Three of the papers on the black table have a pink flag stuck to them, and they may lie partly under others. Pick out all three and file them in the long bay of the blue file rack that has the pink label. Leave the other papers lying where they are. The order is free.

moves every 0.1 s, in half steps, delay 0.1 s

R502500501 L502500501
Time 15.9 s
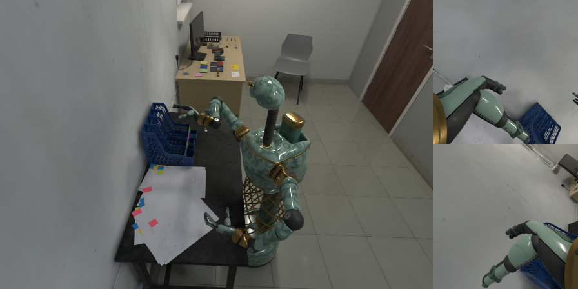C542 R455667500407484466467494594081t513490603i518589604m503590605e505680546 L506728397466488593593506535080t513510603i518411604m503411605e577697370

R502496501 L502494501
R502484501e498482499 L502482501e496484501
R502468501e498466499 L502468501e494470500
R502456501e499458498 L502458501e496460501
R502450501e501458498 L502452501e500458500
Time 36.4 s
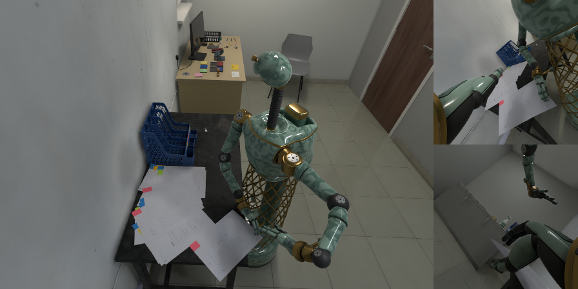C542 R554777402522574437525433430039t513514605i518566605m504566605e516724479 L565724361490595529578526443023t546413562i522382585m503371585e614680378

R501492504t500511500i500488500m500488500
R501492504t500502500i500498500m500499500
R501494502t500506498i500496499m500498499
R501494502t500504500i500494500m500495500 L501500504
R501494504i500495500m500495500
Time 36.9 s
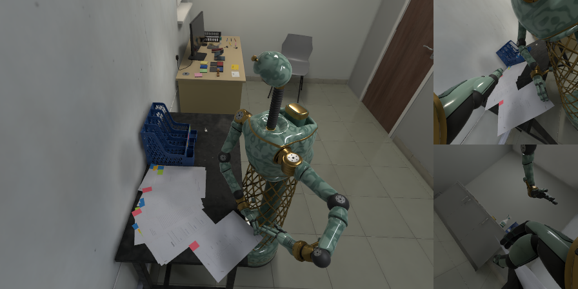C542 R554775401522574437525433430021t513523604i518556605m504558605e515723479 L565724361490595529578526443024t546413562i522382585m503371585e614680378

R501494504i500496500m500496500 Li500501500
Rt500504500i500494500m500495500 Li501498497
Rt499505500
R501498502t499505500i500495500m500495500
R501496502t500505500i500494500m500495500 Li500497496
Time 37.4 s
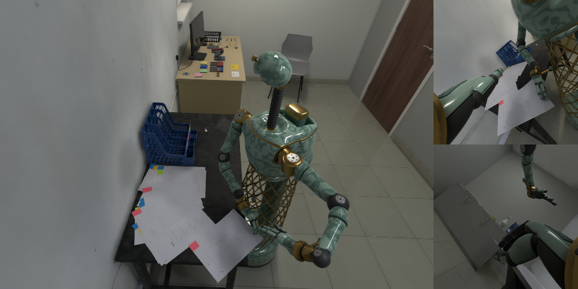C542 R554775401522574437525433430007t513529605i518548606m504550605e515723480 L565724361490595529578526443023t546413562i522382585m503371585e614680378

Rt500506500i500494500m500495500
Rt500506500i500493499m500495500
Rt500506500i500493498m500495500
Rt500507499m500494500
Rt500504498m500493499
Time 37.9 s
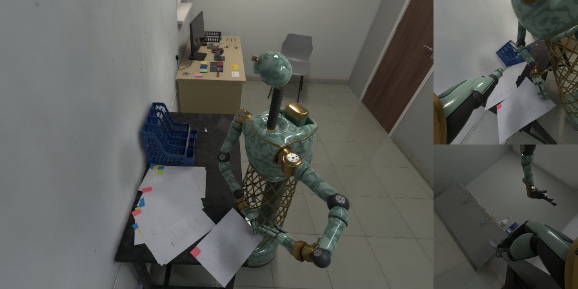C542 R554774401522574437525433430000t512532606i518542605m504544606e514723480 L565724361490595529578526443023t546413562i522382585m503371585e614680378

Rt501509497i499495498m500497498
Rt501515496i499492497m500496497
Rt501516496
R503498503
Ri498492497
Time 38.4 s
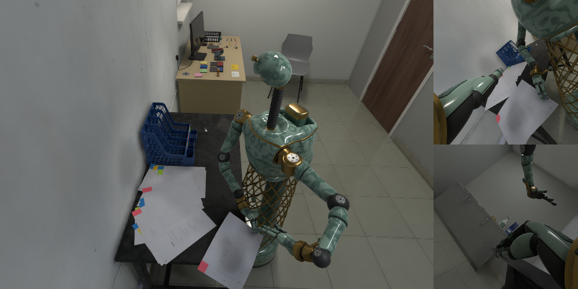C542 R554774401522574437525433430000t513533606i519541605m503543606e514723480 L565724361490595529578526443023t546413562i522382585m503371585e614680378

R501498504t501516495m501494497 Li500501500
Li500498497
hold
hold
hold
R499492502
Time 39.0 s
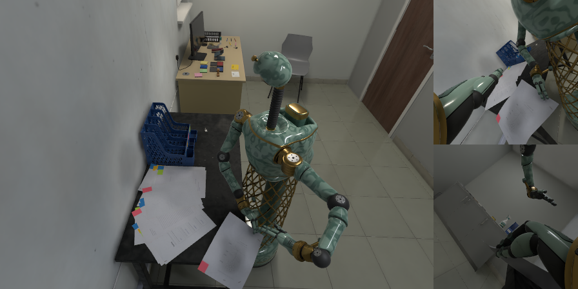C542 R554774401522574437525433430000t513533606i519541605m504543606e514723480 L565724361490595529578526443023t546413562i522382585m503371585e614680378

R494482502499504498500e494502510
R488470501499508496500e488502518
R485460500499508496500e482498517
R481448499499510496500
R477438498497512495500
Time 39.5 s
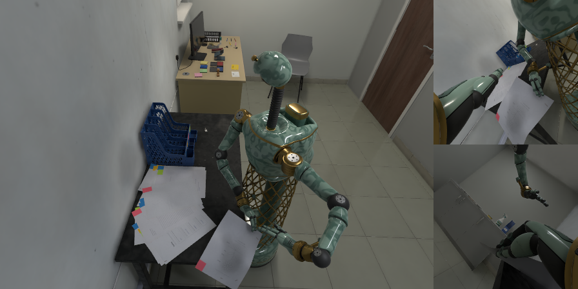C542 R551765400520574435518433428000t513533606i519541605m504543606e509723485 L565724361490595529578526443023t546413562i522382585m503371585e614680378

R473434499496514493500
R468430502495518491500
R460426506495520489500
R455424510493520489500
R451422511493520489500e468474519
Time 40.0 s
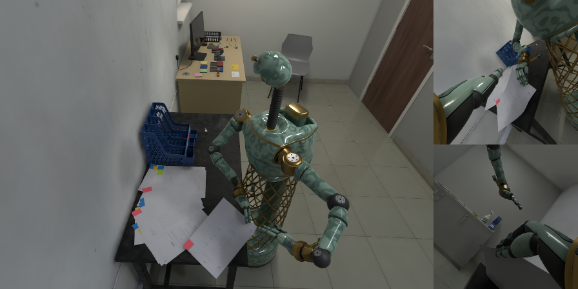C542 R541747400516570430502429429000t513533606i519541605m504543606e501717488 L565724361490595529578526443024t546413562i522382585m503371585e614680378

R448422514493522488500
R446422514491522488500 Li500501500
R444424515491522488500 Li501498497
R443426517490524486500
R441428520488524487500
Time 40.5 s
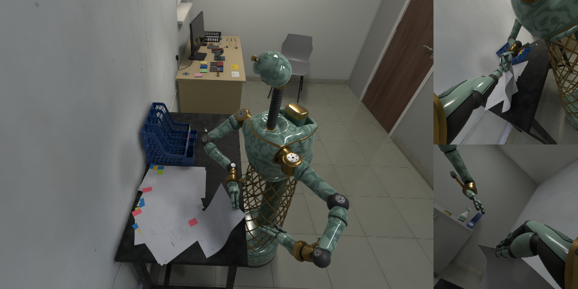C542 R526725404508563423479426436000t513533606i519541605m504543606e492709494 L565724361490595529578526443023t546413562i522383586m503371585e614680378

R437430521489522489500e484480527 Li500497496
R435432521489522489500
R433434522486524487500
R431436520486524487500
R431436520487524489500
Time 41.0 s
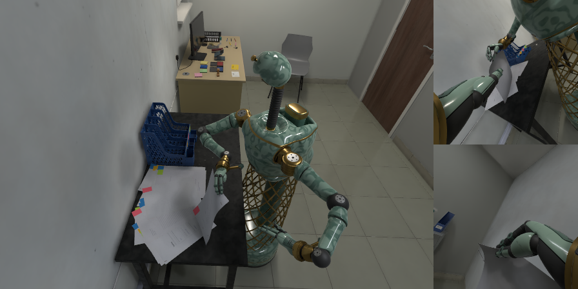C542 R507706409498554416457424452000t513533606i519541605m504543606e487702502 L565724361490595529578526443023t546413562i522382585m503371585e614680378

R431434522487524489500
R431434522486522487500
R432436524486522487500e496482516
R435436528487524489500e495482514
R436436532487524489500i498492497
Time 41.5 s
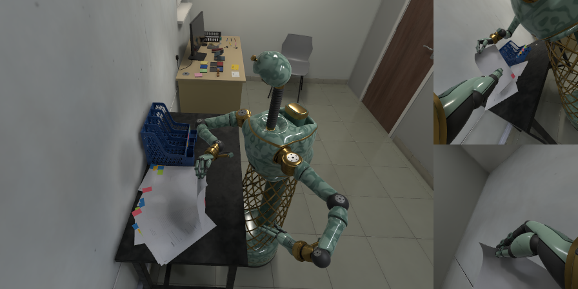C542 R485685415483544412438426475000t514533606i519541605m504542606e484693510 L565724361490595529578526443023t546413562i522382585m503371585e614680378

R439438535484524488500
R444440538486524487500
R447442543487524489500
R451446548486524487500 Li500501500
R454450554486526487500e500482516 Li500498497
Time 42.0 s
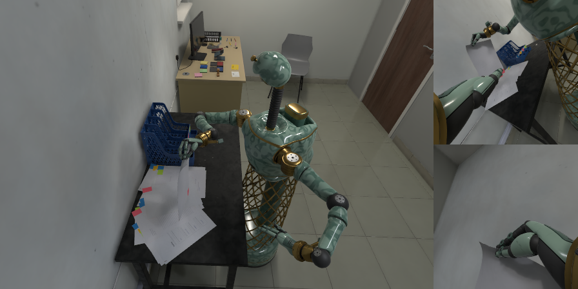C542 R469669426468536412426433499000t514533606i519541605m504542606e483685516 L565724361490595529578526443023t546413562i522382585m503371585e614680378

R457452557486526487500e501490512
R459456563486526487500e502488516
R462460566484526488500
R466462573484526488500
R468466581486526487500
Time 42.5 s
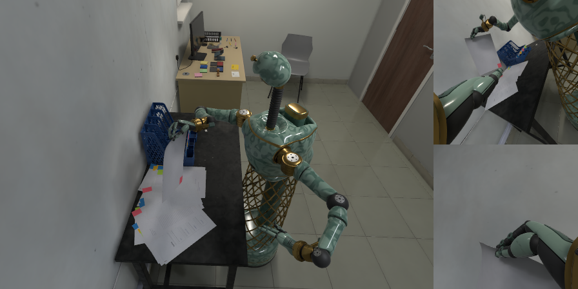C542 R457656443452529417421444527000t514533606i519541605m504542606e484680523 L565724361490595529578526443023t546413562i522382585m503371585e614680378

R471468586486526487500
R476470589486526485500
R482470594486526485500
R486470597484526488500e525474547
R491472600484528488500e529472548
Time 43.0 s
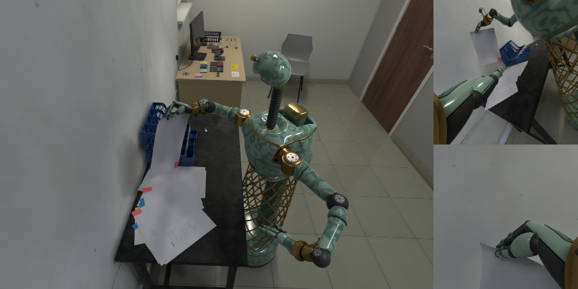C542 R450648468436526428425460552000t514533606i519541605m504542606e490674536 L565724361490595529578526443023t546413562i522382585m503371585e614680377

R499472604486528485500e533474545
R505474604486526485500e534482543
R509476605486526485500e536486540
R513480604486526485500 Li500501500
R515482602486526487500 Li501498497
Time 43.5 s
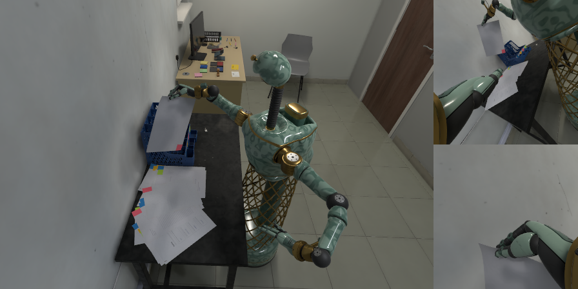C542 R451641497423527442436479574000t514533606i519541605m504542606e500670548 L565724361490595529578526443023t546413562i522382585m503371585e614680377

R514484600486526487500
R512488598486526487500
R507492597486526487500 Li500497496
R503492598486526487500
R501492597488526487500
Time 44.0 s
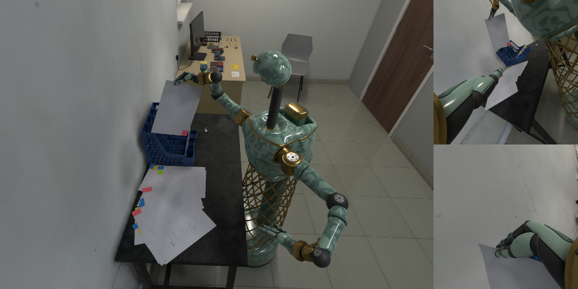C542 R453637525415530457455497589000t514533606i519541605m504542606e506671554 L565724361490595529578526443023t546413562i522382585m503371585e614680377

R499494598488526487500
R497496596486526487500 L501500502
R496494594486526487500
R497494588489524489500
R496496578489522490500
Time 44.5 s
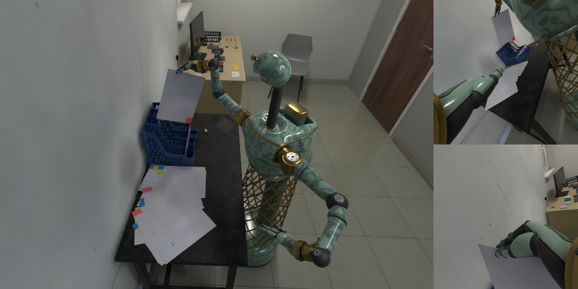C542 R453636549411537472475513596000t514533606i519541605m504542606e507670554 L565724361490595529578526443023t546413562i522382585m503371585e614680377

R498496561492516492500
R499496544497512495500
R501498529497510497500
R502498516
R502500508 Li500501500
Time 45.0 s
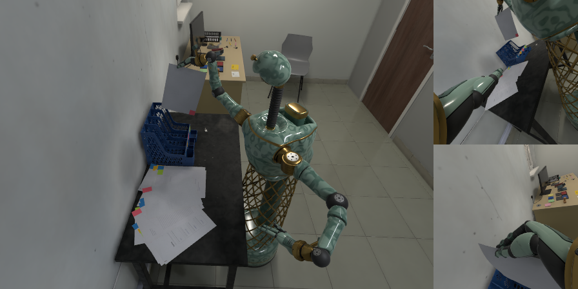C542 R452636563411541480487520597000t514533606i519541605m504542606e506667553 L565724361490595529578526443024t546413562i522382585m503371585e614680377

R501500504500502500500 Li500498497
hold
hold
hold
hold
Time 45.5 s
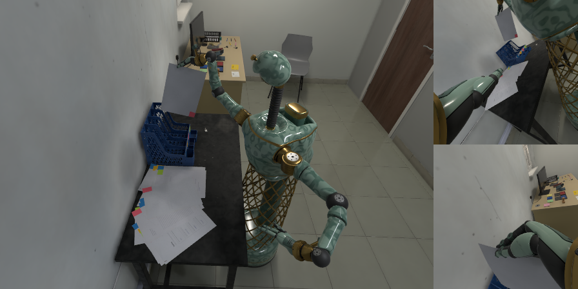C542 R452636563411541480488520597000t514533606i519541605m504542606e506667553 L565724361490595529578526443023t546413562i522382585m503371585e614680377

R504500499
hold
hold
hold
hold
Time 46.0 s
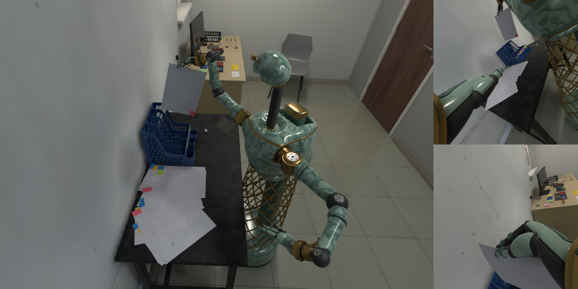C542 R452636563411541480488520597000t514533606i519541605m504542606e506667553 L565724361490595529578526443023t546413562i522382585m503371585e614680377

hold
hold
hold
hold
hold
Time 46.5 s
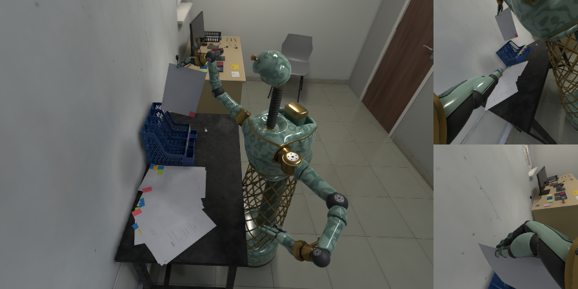C542 R452636563411541480488520597000t514533606i519541605m504542606e506667553 L565724361490595529578526443024t546413562i522382585m503371585e614680377

Li500501500
Li500498497
hold
hold
Li501497496
hold
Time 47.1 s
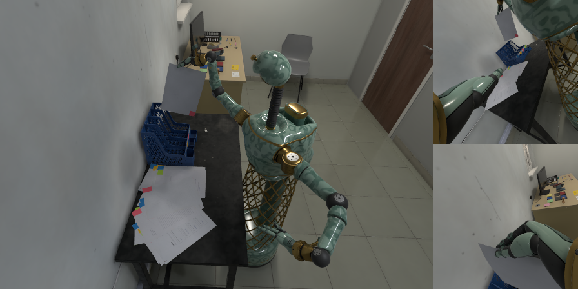C542 R452636563411541480488520597000t514533606i519541605m504542606e506667553 L565724361490595529578526443023t546413562i522382585m503371585e614680377

R496500501
R477502500500502500500
R458506499500506500500
R442520499500508500500
R440538499500506500500
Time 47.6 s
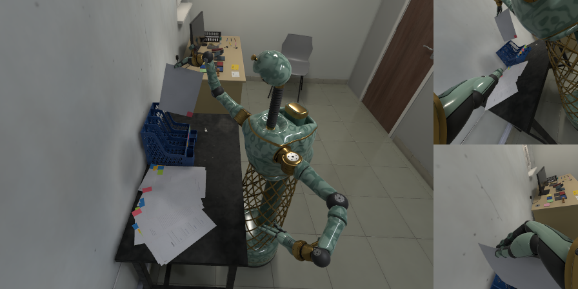C542 R445637562411541483491520598000t514532606i519541605m504542606e504667551 L565724361490595529578526443023t546413562i522382585m503371585e614680377

R461566500
R484586500
R494594500500500500500
R494596500
R491594498
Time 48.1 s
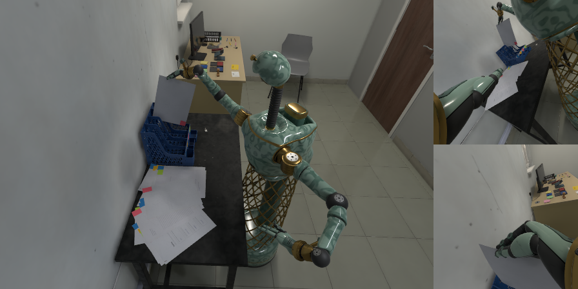C542 R436658562410541485493520598000t514532606i519541605m504542606e513678559 L565724361490595529578526443023t546413562i522382585m503371585e614680377

R489590497499500496500 Li500501500
R482578496498500494500 Li500498497
R474564497500500492500
R470554498501500487500
R471546499500500485500
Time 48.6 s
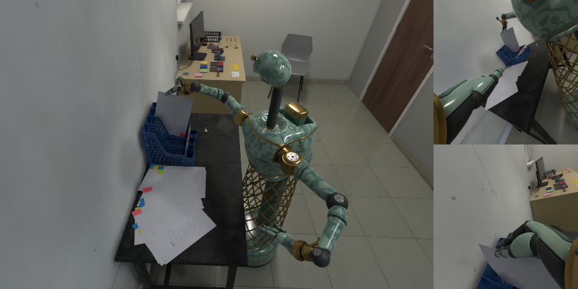C542 R431679561412544485494520598000t514532606i519541605m504542606e518681561 L565724361490595529578526443023t546413562i522383586m503371585e614680377

R473542501499500488500
R473538501499500488500
R473536501499500488500
R473536501501500489500
R473536501501500489500
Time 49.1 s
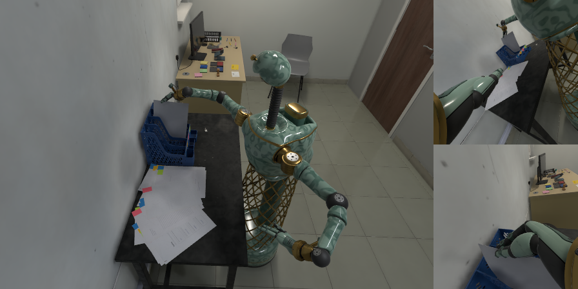C542 R422692561418556485497521598000t514532606i519541605m504542606e510679557 L565724361490595529578526443023t546413562i522382585m503371585e614680377

R473538501499500488500
R473536501499500488500
R477532508499498490500
R487524522498494494500
R497514536497492497500
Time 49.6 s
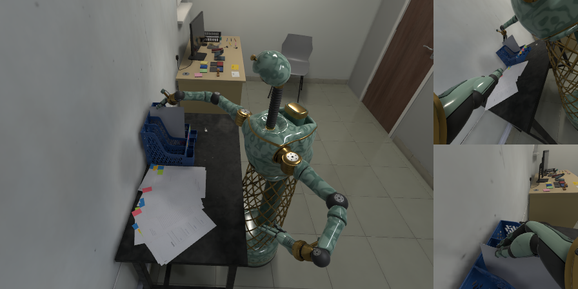C542 R415702562425564484498522598000t514532606i519541605m504542606e503678553 L565724361490595529578526443023t546413562i522382585m503371585e614680377

R502510545498490499500
R502508545498490501500t499515495m500496498 Li500501500
R503506536498492501500t499509497i498498499m500500499 Li500498497
R502504524t499505498i499501500m500501499
R503500512500498500500t499494498i499513501m500511499
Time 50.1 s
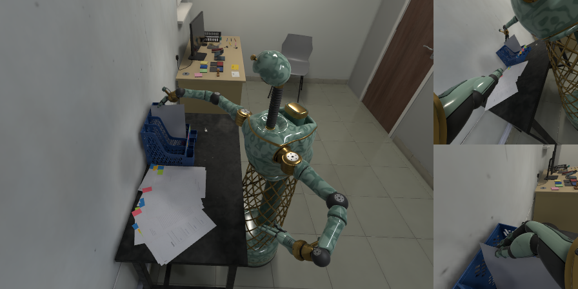C542 R414705573427564476489524596000t514532606i518540605m504543606e504678553 L565723361490595529578526443023t546413562i522383586m503371585e614680377

Rt499487498i500520500m500517500
Rt499484497i499517498m500517500
Rt500490499i499511499m500509500
Rt500497500i500504500m500502500
Ri500500501
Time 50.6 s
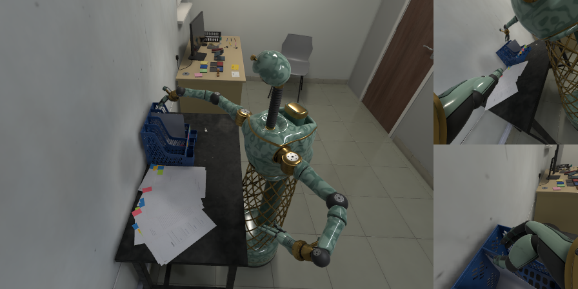C542 R414705573428564475489524596028t512519604i518558604m504560605e504678553 L565724361490595529578526443023t546413562i522382585m503371585e614680377

R502500499
hold
hold
hold
hold
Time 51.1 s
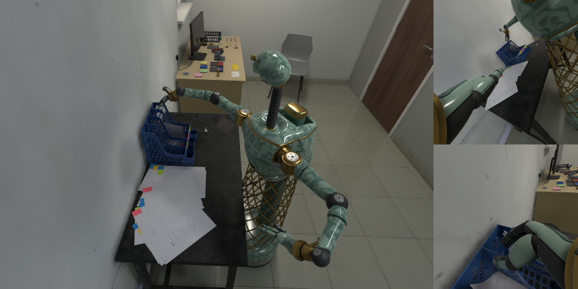C542 R414705573428564475489524596027t513519604i518559605m504559605e504678553 L565724361490595529578526443023t546413562i522382585m503371585e614680377

hold
hold
Li500501500
Li500498497
hold
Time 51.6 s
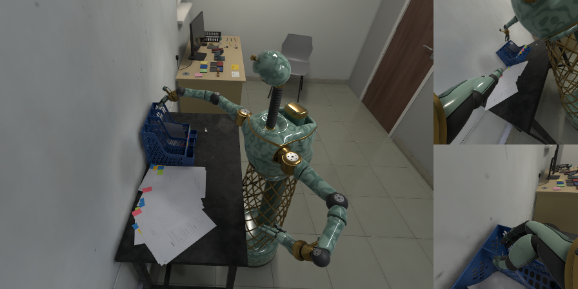C542 R414705573428564475489524596027t513519604i518559605m504559605e504678553 L565724361490595529578526443023t546413562i522383586m503371585e614680377

hold
hold
R506494500i500501500
R511486501500498500500t500498500i500503500m500502500
R516476504500494500500
R520466507500492500500t500496500i500504500m500504500
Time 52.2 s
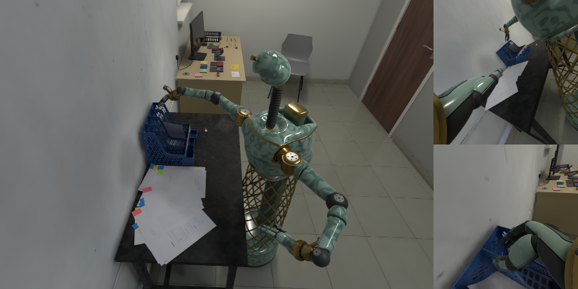C542 R416702574428565474487524596030t513518604i518561605m504560605e506678554 L565724361490595529578526443023t546413562i522382585m503371585e614680377

R525456510500492500500
R529452507501490502500t500496500i500503500m500504500
R531456494502486501500t500495500i500504500m500504500
R535464474504482501500t500496500
R538476442508476500500t500494500i500506500m500506500
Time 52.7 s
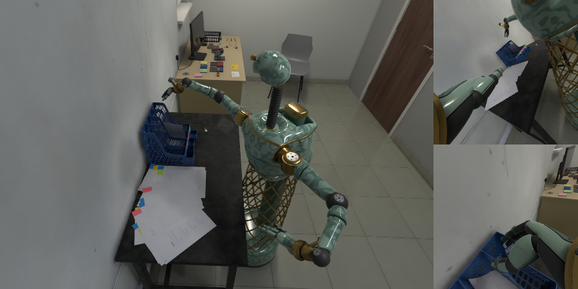C542 R424691573431565467475522594041t512513604i518566605m504566605e512679558 L565724361490595529578526443023t546413562i522382585m503371585e614680377

R542484416511470501500t500497500i500503500m500503500
R543488406513468501500t500493500i500507500m500507500 L496504507498500501500
R545490403513468501500t500497500i500503500m500503500 L488508518496500499500
R545492403513466501500t500492500i500508500m500508500 L476514535494498500500i500501500
R545492403513466501500t500496500i500503500m500503500 L464520551489498499500i501498497
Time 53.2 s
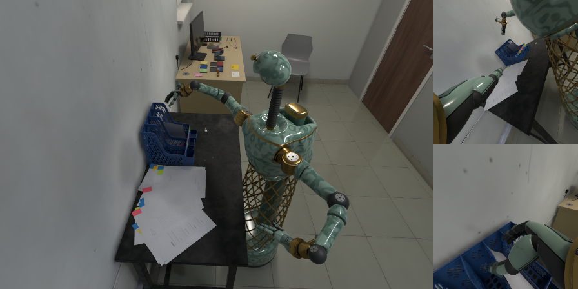C542 R436687547442569457449510585055t512506604i518573606m504573605e520683562 L562726365490596526578524442023t546413562i522382585m503371585e616680379

R543492404513466501500t500491500i500509500m500509500 L453524564485498500500
R541494406513466501500t500496500i500503500m500503500 L445528575484496500500
R536502412513466501500t500492500i500508500m500508500 L442532578483496498500i500497496
R533510421512466499500t500496500i500504500m500504500 L439532574485498498500
R525520431514466498500t501495500i500505500m500506500 L434530571485498500500
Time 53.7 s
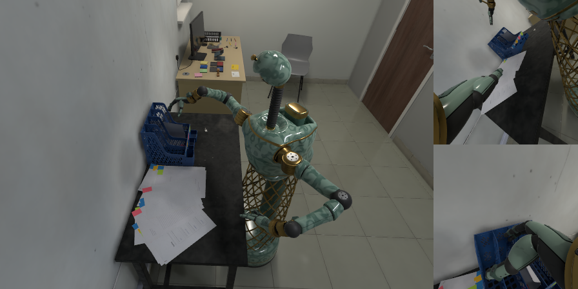C542 R447687522456575451425499566075t512496605i518584606m504583605e519683562 L547734384492599511580513441023t546413562i522382585m503371585e616680379

R519530441514466498500t501497500i500503500m500504500 L431532568484496500500
R512540453514466498500 L426532565484496500500
R508546461516468500500t500498500m500502500 L422530566484498500500
R507548463516468500500 L423530570484498500500
R507548463516466498500i500502499 L425530576484496500500e381536482
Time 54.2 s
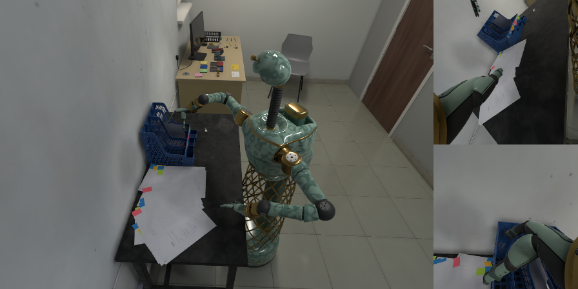C542 R450698509472583452408491539081t513492604i518585606m504587606e519683562 L526743402494600494581502442023t546413562i522382585m503371585e595685370

R509548463516468498500m500501500 L433532584484496500500e375546498
R511548462516468500500t500499500i500503499 L443530590484496500500e374552517
R512548461516468500500 L452530593482496503500e377552535
R514548461518468499500t500498500i500505499m500501500 L458532592484496502500e384552554
R518546460518468499500 L461532587485496500500i500501500e397550565
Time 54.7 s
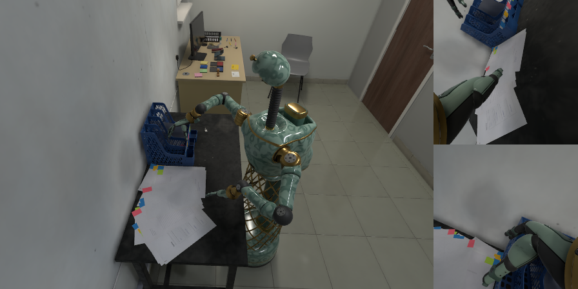C542 R453713499487591460401489507081t513491604i518586605m504588606e515682560 L511751426496597478583492445024t546413562i522382584m503371585e561698377

R518548460516468500500m500502500 L463532578485498500500i500498497e412542573
R517552462516470498500 L464534566490498501500
R514558467516472498500t500499500i500501500 L462534552492498502500
R508568477516478500500 L461536539
R503578487516484500500 L459538532498500501500
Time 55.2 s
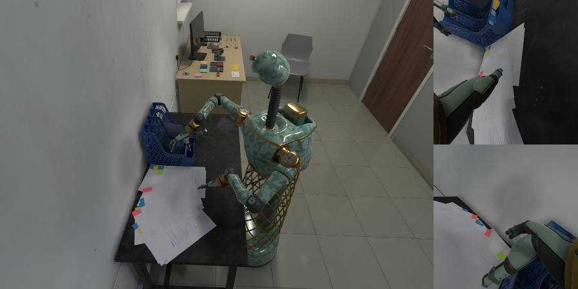C542 R456729490497596474403491478081t513489603i518589604m504590606e507681555 L499761443496595469584486448023t546413562i522382585m503371585e544706395

R497588497516490498500 L459538525
R493596504516496498500 L461536523
R490598509516498500500e465524464 L464532520
R490598511515498500500e467532463 L472528518
R496588507510500499500e472532464 L482520511
